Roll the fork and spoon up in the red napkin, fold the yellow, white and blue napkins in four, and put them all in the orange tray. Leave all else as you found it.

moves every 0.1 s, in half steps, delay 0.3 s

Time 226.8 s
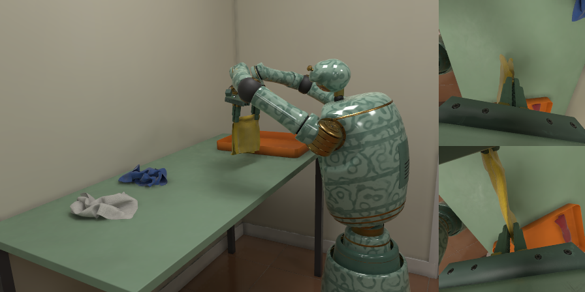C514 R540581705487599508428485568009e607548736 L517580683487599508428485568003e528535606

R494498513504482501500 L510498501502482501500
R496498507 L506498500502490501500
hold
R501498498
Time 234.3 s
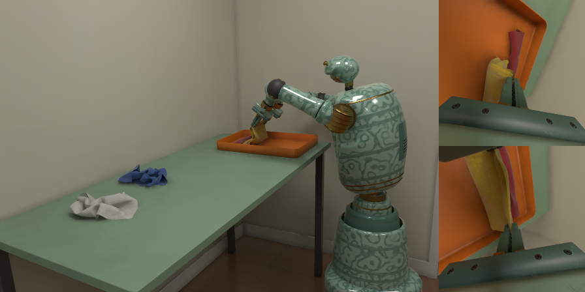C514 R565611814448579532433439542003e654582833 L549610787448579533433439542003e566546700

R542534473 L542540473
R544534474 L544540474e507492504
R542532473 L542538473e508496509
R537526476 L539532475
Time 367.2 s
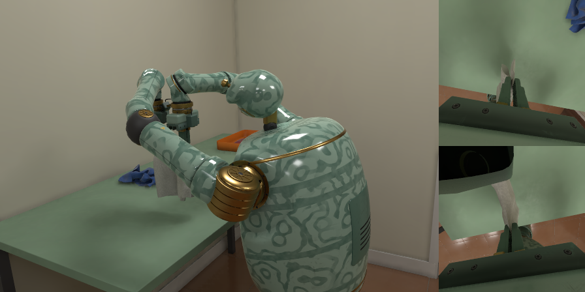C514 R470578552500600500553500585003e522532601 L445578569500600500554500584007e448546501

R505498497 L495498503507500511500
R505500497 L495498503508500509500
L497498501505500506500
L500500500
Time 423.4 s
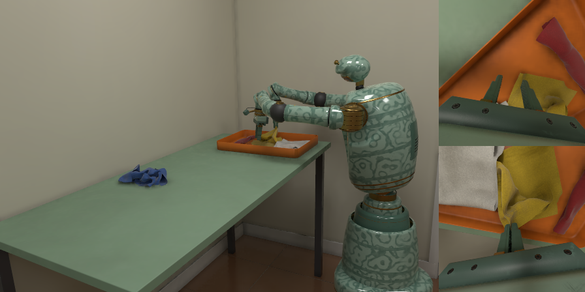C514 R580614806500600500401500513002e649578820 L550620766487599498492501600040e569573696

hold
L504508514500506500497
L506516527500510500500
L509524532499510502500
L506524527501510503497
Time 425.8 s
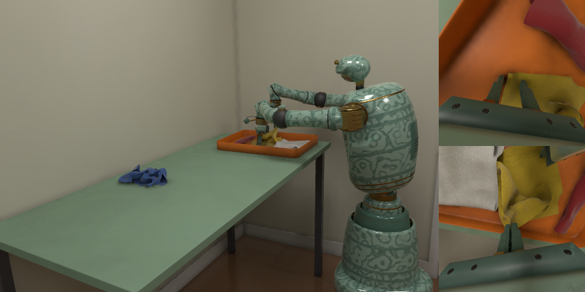C514 R580614806500600500401500513002e648578820 L551633774486599500504500600034e572582702

L500502492
L500502492500500500494
L500502492
L500502494500500500495
L500502494
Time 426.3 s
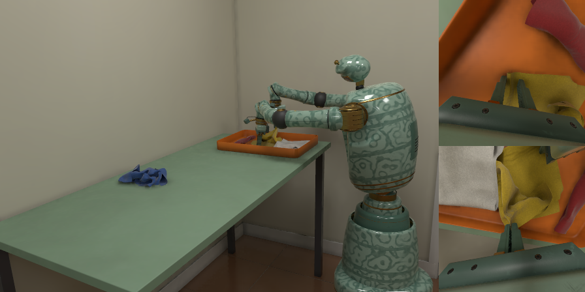C514 R580614806500600500401500513002e648578820 L551633773486599501504500600019e571582700

L502502494498500499495
L502502494
L501504496
hold
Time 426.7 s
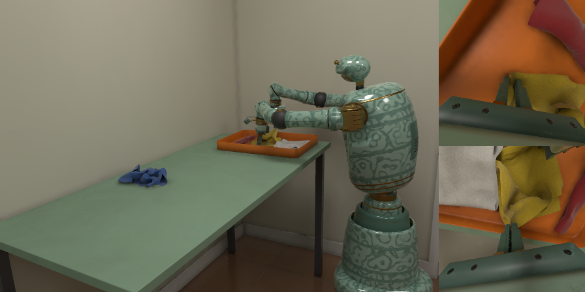C514 R580614806500600500401500513002e648578820 L551633771486599501504500600009e571582699

hold
L501504496500500500497
L499504496500500500504
R500500500 L499508497500500500490
L501508498
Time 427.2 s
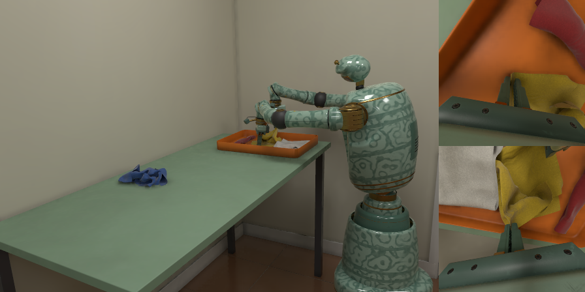C514 R580614806500600500401500513002e648578820 L551633771486599501504500600007e570582699

L501512496
hold
L501514496496500499500
hold
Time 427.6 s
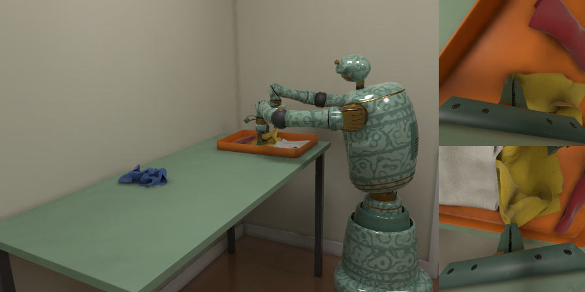C514 R580614806500600500401500513002e649579820 L551632771486599502504499600003e570581698

hold
hold
hold
L497502495
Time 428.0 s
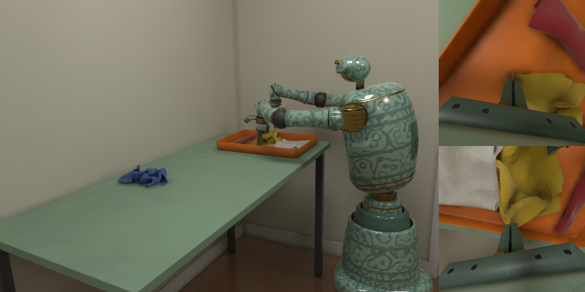C514 R580614806500600500401500513002e648579820 L551632771486599501504499600003e570581699

L494488494
L491478495
L490470497
L496476499
hold
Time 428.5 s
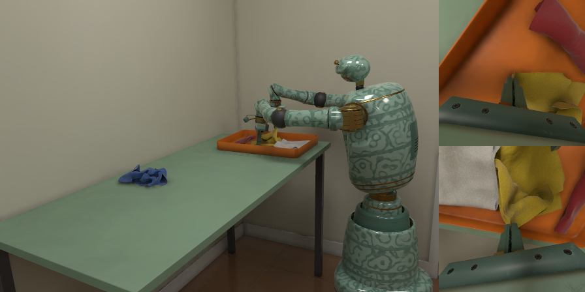C514 R580614806500600500401500512002e648579820 L549629770486599500504500600002e570580699

hold
hold
R494502506501508503500 L492486493500486500500
R488504513503514505500 L481474486500472500500
R485504514505518506500 L477470480500466500500
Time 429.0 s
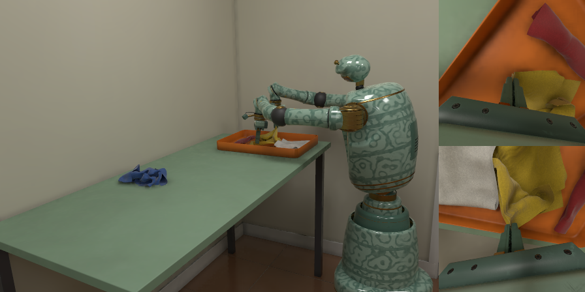C514 R580614806500600500401500513002e648578820 L549627770486599500504500600002e570578699

R485504514505518506500 L479472481500464500500
R488502513505518506500 L481474479499464502500
R490500512502516507500 L482478478500464500500
R493500508502514507500 L483484476504466499500
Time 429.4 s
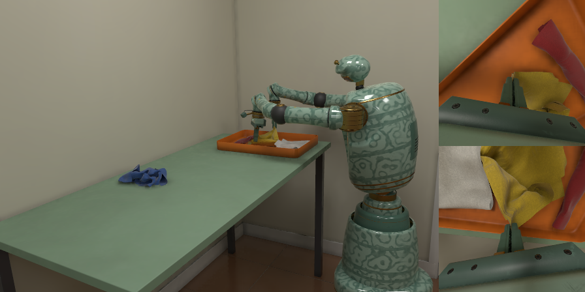C514 R577615809497600502403496524002e648579819 L545622767487599497482500598002e570574698

R494500506501514504500 L485486474509468499500
R492498506501512503500 L486490472509470499500e484486464
R492496506501512504500 L484492472509470499500
R494496505503510505500 L484492472511470499500
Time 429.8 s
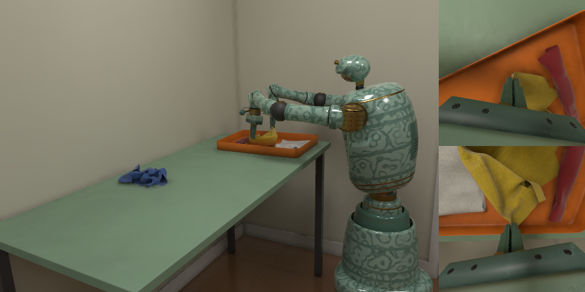C514 R575615811493600504406492533002e648579819 L541618763488599496460498592002e568571695

R496496505503510505500 L484492472511470499500
R496496505501512504500 L483492474511470499500
R496496505501512504500 L484492476509468499500
R497496503501512504500 L488488479509468499500
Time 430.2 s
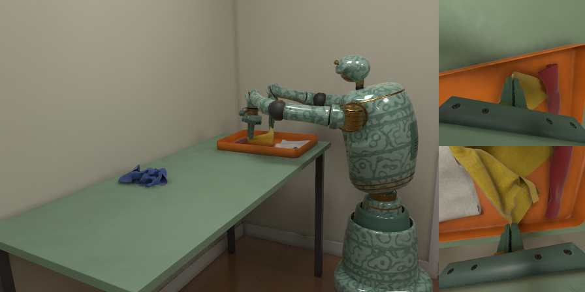C514 R573614812490599506410489542002e648579819 L537616757489599502439491579002e565569686

R500490500501510503500 L489480482511470499500
R503470497501508503500 L495462484508478500500
R506448495503506505500 L499444483506486502500
R510426495503506505500 L505426483503488503500
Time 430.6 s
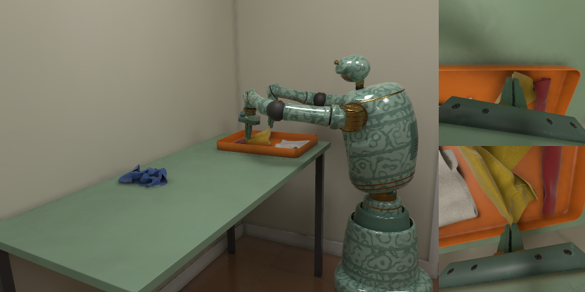C514 R572613813489599507414487549002e648578819 L534614752488599507423487562002e563568680

R513414492503504505500 L509416484503488503500
R516414490503502505500 L511418485503492503500
R516426490 L513428485
R516434490501500503500 L515434486501500503500
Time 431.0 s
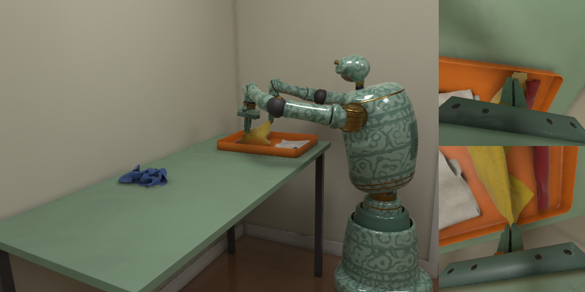C514 R574602812486599509416483552002e649570820 L534602749486599509418484555002e564560676

R516436488501500503500 L515436486
R519440487 L519440485501500503500
R519446487501500503500 L519446487501500503500
R511466491 L513466492501500503500
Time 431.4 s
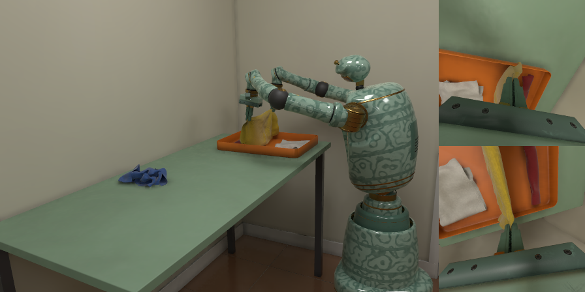C514 R577587810483598510417480552002e651560819 L537587746484598510417481552002e565552673

R506486495
hold
hold
hold
